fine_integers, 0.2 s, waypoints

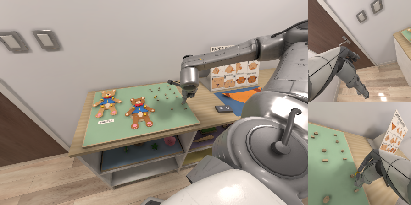R 438 -502 46, 0 0 -100, 39 -92 0, 0, tips 18 39 123, 19 61 124, 7 48 71, -11 45 63. L 564 368 335, 0 0 -100, -100 0 0, 104, tips 9 10 133, 25 -112 135, 6 -113 135, -11 -113 131. Base. Head -35 42. Camera 123 -49 499, 61 -43 -67, -57 -82 0
43802,-50204,4572,-30746,-6252,-74,0,1774,3907,12257,1914,6126,12413,716,4766,7056,-1080,4538,6319,56430,36784,33470,22204,-22187,-29,10370,877,990,13309,2491,-11246,13485,646,-11257,13531,-1138,-11325,13129,0,0,0,-6120,7331

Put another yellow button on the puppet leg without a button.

44139,-48472,6885,-30795,-5982,-64,0,1776,4206,12128,1948,5777,12183,716,4720,7175,-1079,4495,6410,56388,36783,33487,22204,-22186,-25,10370,877,990,13309,2491,-11246,13485,646,-11257,13531,-1140,-11325,13129,-6,-3,0,-6113,7331
